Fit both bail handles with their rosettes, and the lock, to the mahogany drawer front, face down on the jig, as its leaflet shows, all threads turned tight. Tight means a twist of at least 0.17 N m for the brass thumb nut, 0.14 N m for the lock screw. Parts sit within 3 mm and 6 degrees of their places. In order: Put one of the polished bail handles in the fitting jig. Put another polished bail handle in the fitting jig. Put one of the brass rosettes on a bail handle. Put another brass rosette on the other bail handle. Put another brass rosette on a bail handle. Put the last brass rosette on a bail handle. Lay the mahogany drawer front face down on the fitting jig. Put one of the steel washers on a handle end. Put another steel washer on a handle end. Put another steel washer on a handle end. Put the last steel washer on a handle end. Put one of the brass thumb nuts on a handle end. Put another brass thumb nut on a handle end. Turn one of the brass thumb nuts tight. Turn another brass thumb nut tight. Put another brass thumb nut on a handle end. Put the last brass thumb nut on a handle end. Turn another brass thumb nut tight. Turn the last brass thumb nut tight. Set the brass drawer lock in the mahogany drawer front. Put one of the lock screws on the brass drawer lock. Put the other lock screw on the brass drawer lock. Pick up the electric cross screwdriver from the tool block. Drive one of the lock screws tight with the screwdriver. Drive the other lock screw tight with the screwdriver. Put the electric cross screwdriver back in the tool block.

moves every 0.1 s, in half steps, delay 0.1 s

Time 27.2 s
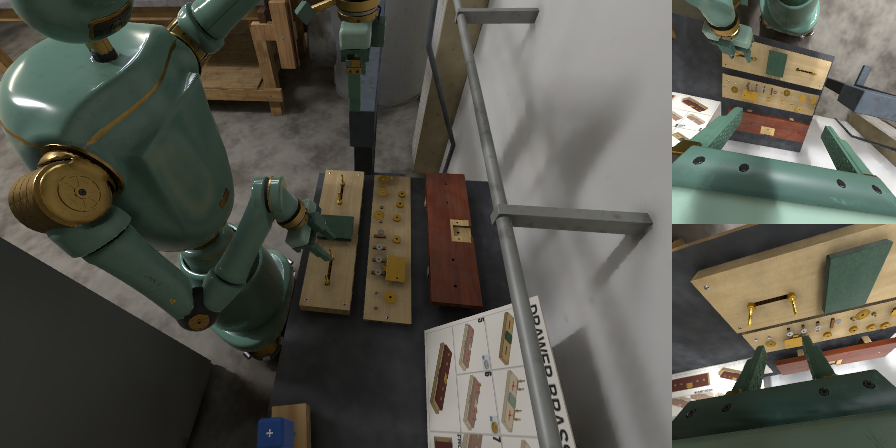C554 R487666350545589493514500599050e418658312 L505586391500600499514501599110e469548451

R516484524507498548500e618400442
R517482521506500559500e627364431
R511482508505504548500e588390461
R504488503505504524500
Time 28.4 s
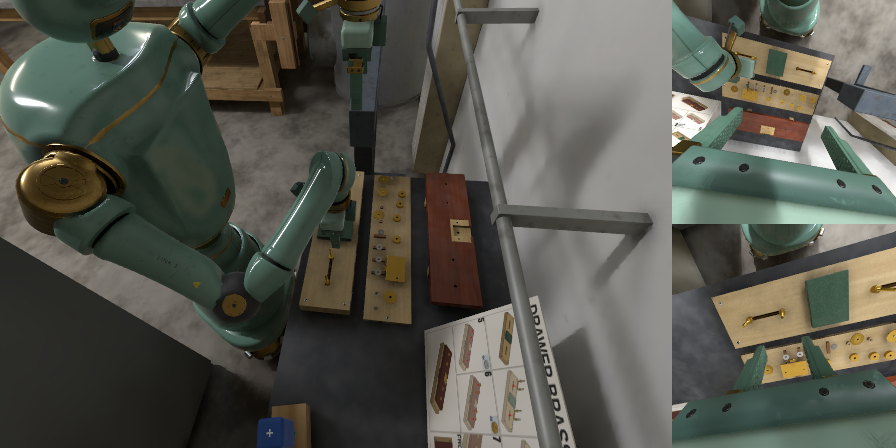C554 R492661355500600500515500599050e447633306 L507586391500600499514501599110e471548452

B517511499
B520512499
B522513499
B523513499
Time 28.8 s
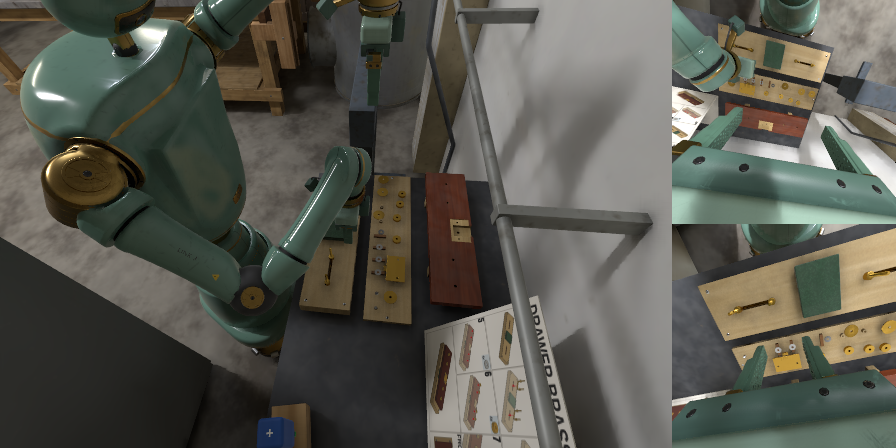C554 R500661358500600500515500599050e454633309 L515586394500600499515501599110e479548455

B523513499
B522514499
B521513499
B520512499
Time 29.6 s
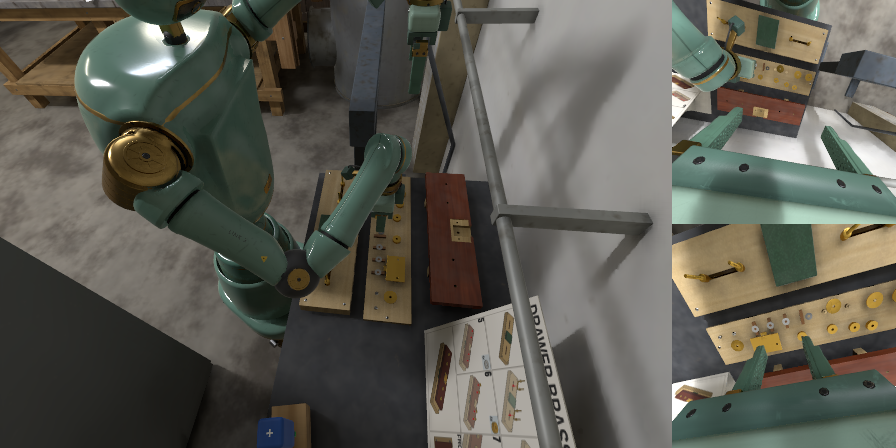C554 R520661366500600500516500599050e473633317 L534586402500600499515501599110e498548462

hold
hold
hold
hold
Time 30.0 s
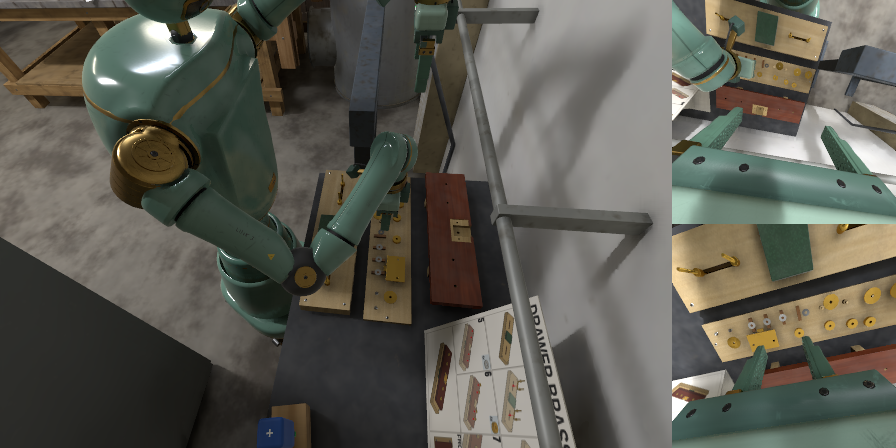C554 R522661366500600500516500599050e475633317 L536586402500600499515501599110e501548463

hold
hold
hold
hold
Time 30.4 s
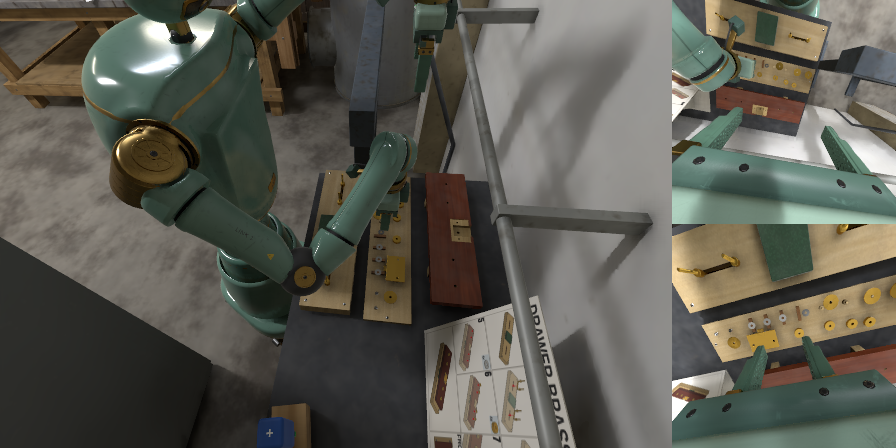C554 R522661366500600500516500599050e475633317 L536586402500600499515501599110e501548463

hold
R501514475e489504481 L495532504500506500460
R501532448e475508463 L492566511500510500460
R503542429e467508451 L491588513500514500460
R505546420e461512452 L489600514500516500473
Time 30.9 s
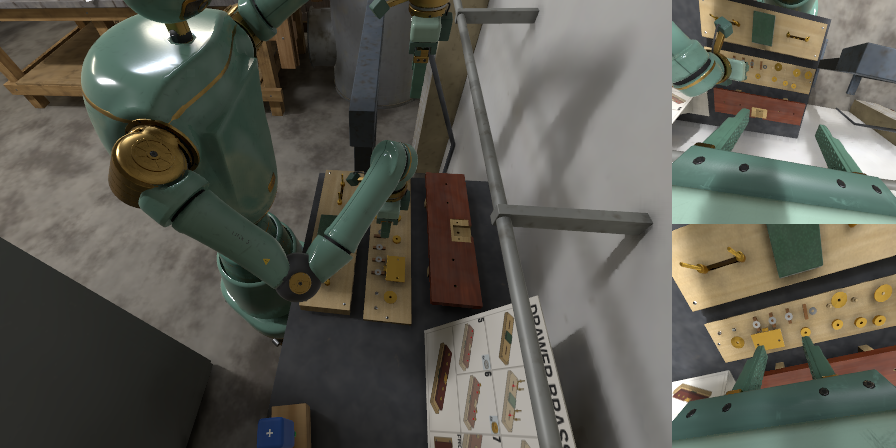C554 R522665361500600500516500599050e472633313 L536593403500600499519501598077e503552466

R505548415 L487604515500516500500
R504550416 L487604515500516500500
R504550418 L487604515500518500500
R504546422 L490604516498518501500
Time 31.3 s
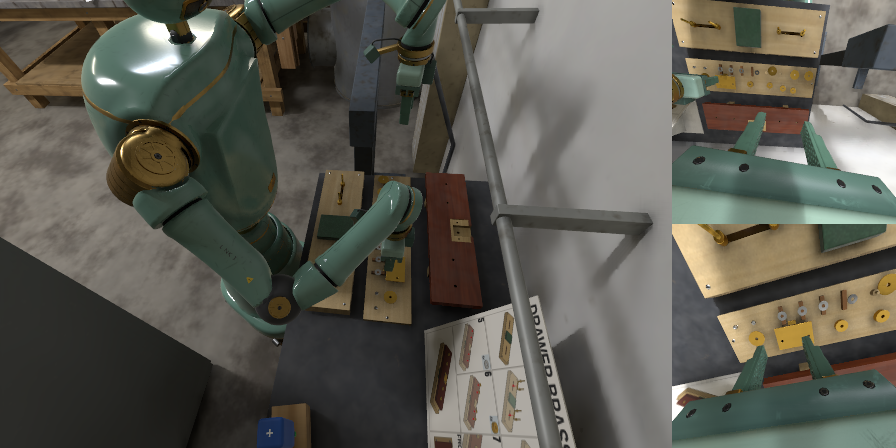C554 R523674345500600500516500599050e463637305 L534613406501600500529500596050e508566474

R502536437 L490604516498516501500
R502526454e480512496 L488604517500516500500
R501514475 L488604517500516500500
L487604515500516500500
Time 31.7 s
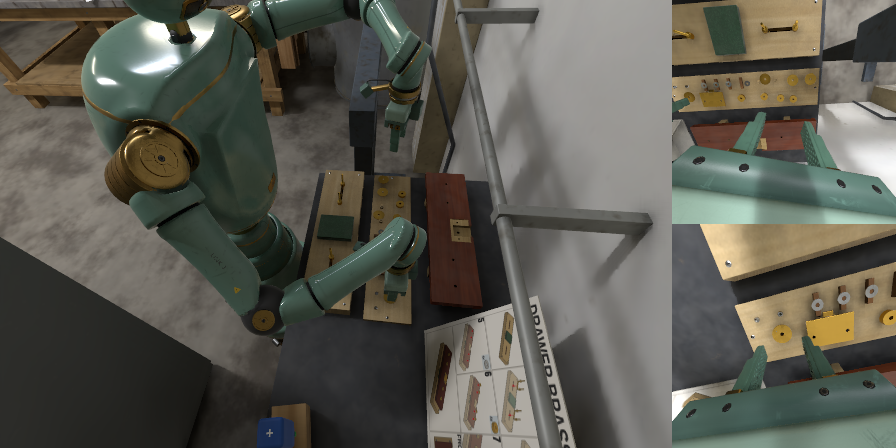C554 R524683329500600500516500599050e457641302 L532637409500600499541501591050e510581479

L487606515500516500500
L489604514500518500500e493578512
L489602514499518498500
L490598516499516498500
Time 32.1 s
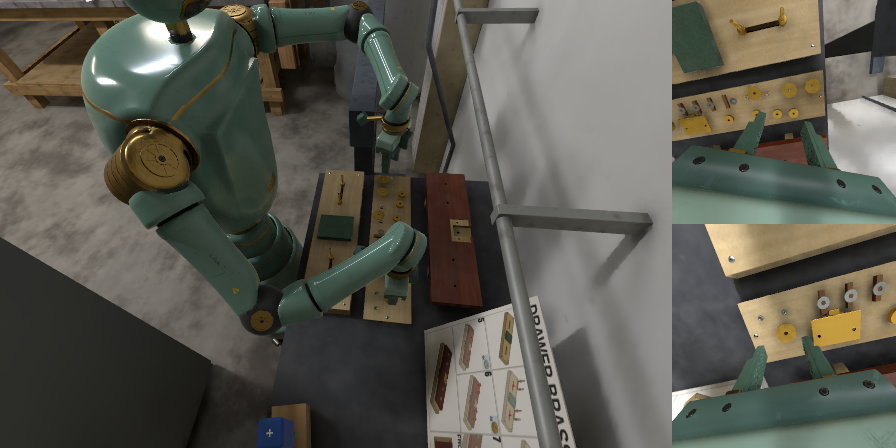C554 R524684328500600500516500599050e457641302 L530660413500600500552500585050e509597482

L491580513500512500500
L494558510500508500500
L495528504
L498508501
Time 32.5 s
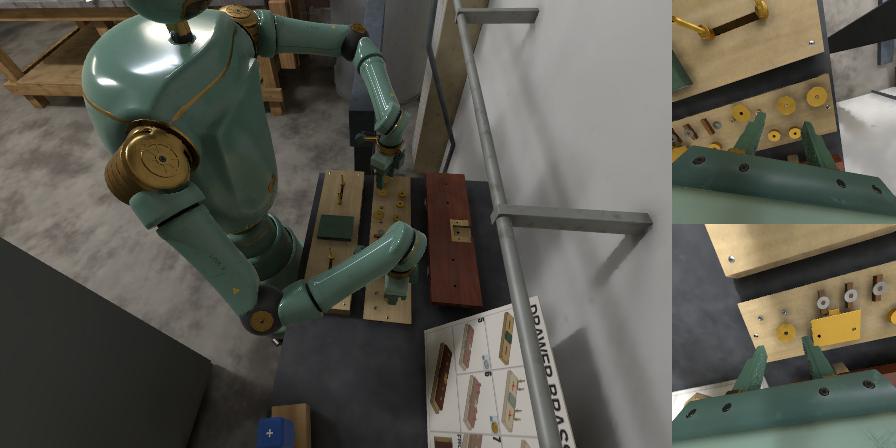C554 R524684328500600500516500599050e457641302 L528681416500600500562500578050e507609483

L500500500
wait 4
L498498501
hold
L498498501
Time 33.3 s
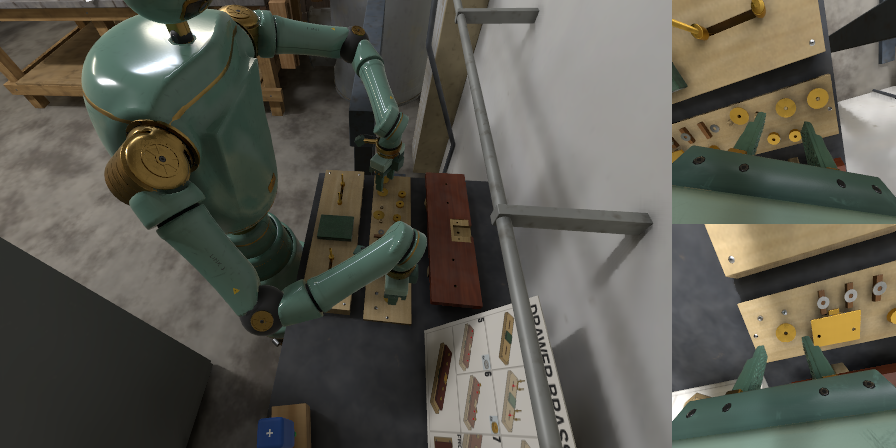C554 R524684328500600500516500599050e457641302 L528682416500600500562500578050e506610483

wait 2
R497530504 L497528504
R496558506 L495556507
R498558505 L496558506
R499542503 L498542501
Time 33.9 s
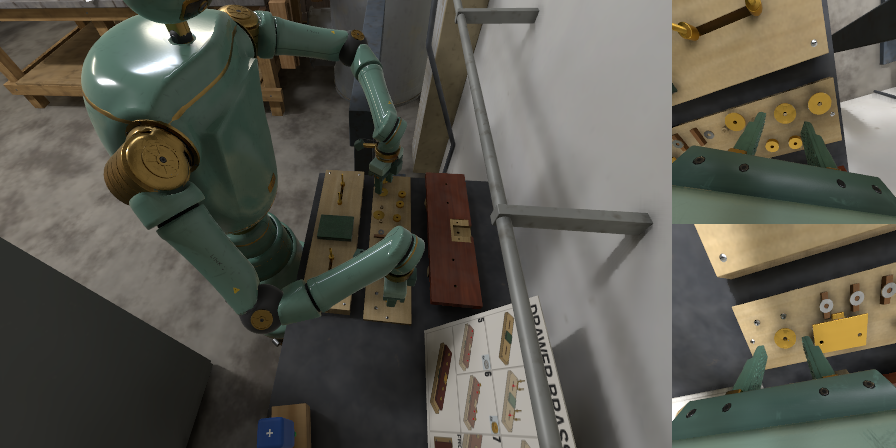C554 R524691328500600500516500599050e456644304 L527688417500600500562500578050e505613483

R497522499 L497522499
hold
hold
hold
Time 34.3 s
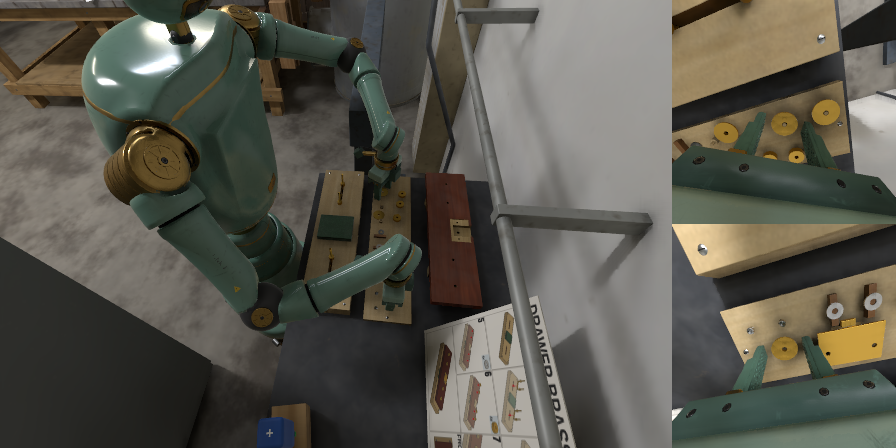C554 R524697328500600500516500599050e455645306 L527694417500600500562500578050e504617482

R500500500500500500472 L500500500500500500472
hold
hold
R498498501
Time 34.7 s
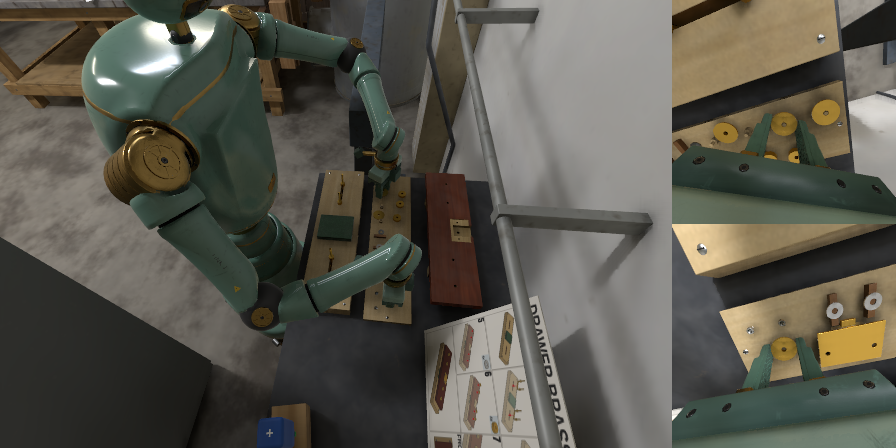C554 R524697328500600500516500599033e455645306 L527695417500600500562500578034e504617482

hold
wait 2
R500474500 L498470501
R498448501 L495440498
R487428502 L477422489
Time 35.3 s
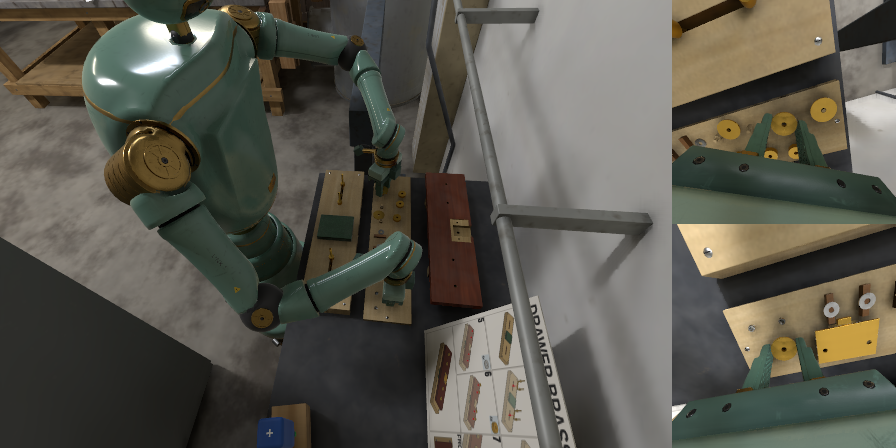C554 R524693328500600500516500599033e455645305 L527690417500600500562500578034e505616482

R474420506 L455422480
R452432510 L433440468
R427452515 L415462459
R413470518e458486456 L407482456
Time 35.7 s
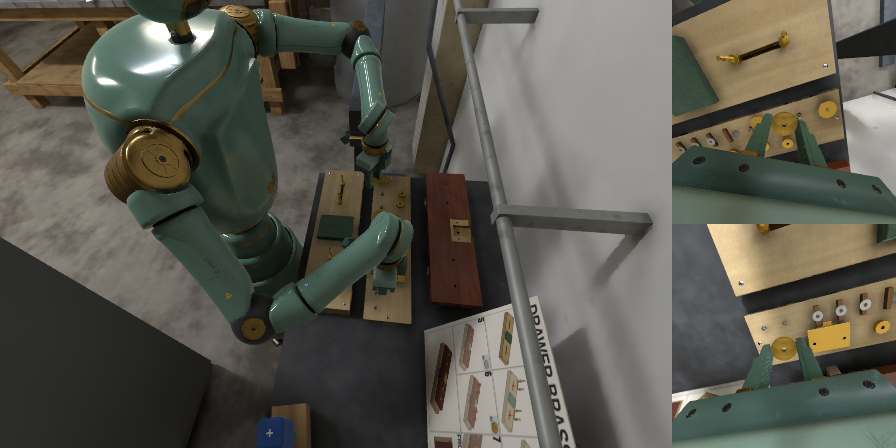C554 R516678330501600499516500599033e454640298 L516676412500600500562500578034e507607483

R408482520e455490462 L408494458
R408492520e454492465 L424500463
R412498521e456492470 L445502473
R428504517e463496478 L469502486
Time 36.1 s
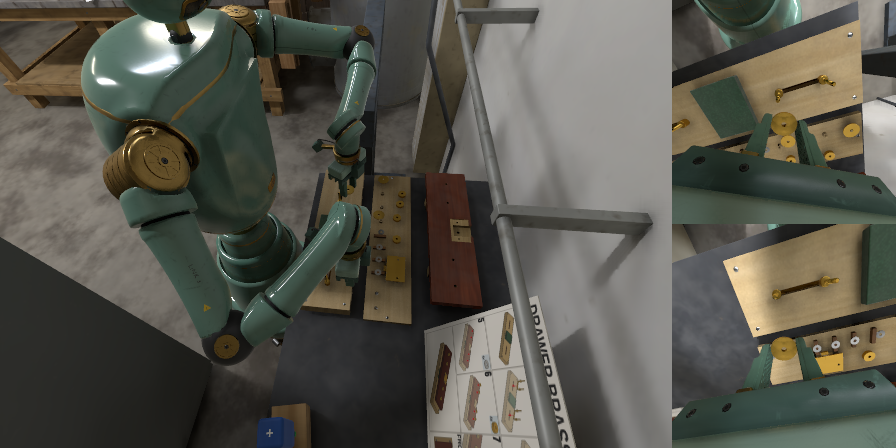C554 R497675335501600499516500599033e444637289 L498675403500600500562500578034e509606474

R448504512e473498486
R472502507501500502500
R490502503
hold
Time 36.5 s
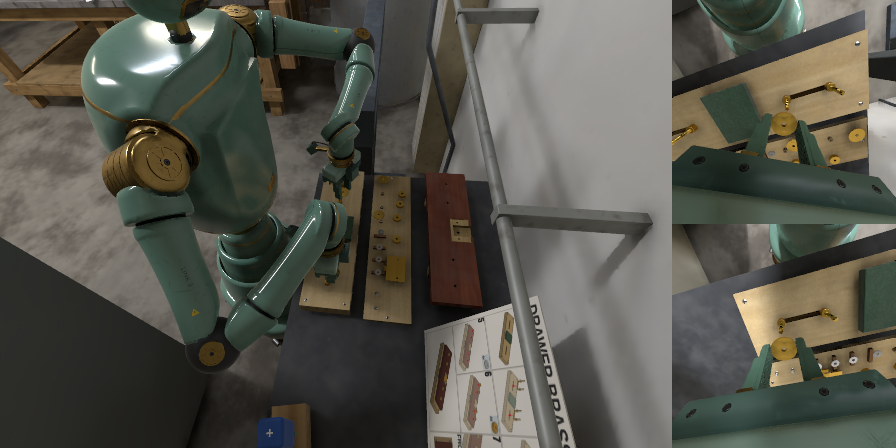C554 R487675337500600500516500599033e438636286 L496675402500600500562500578034e509606472

hold
hold
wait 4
R482504504 L487504511
R467508505 L476510519
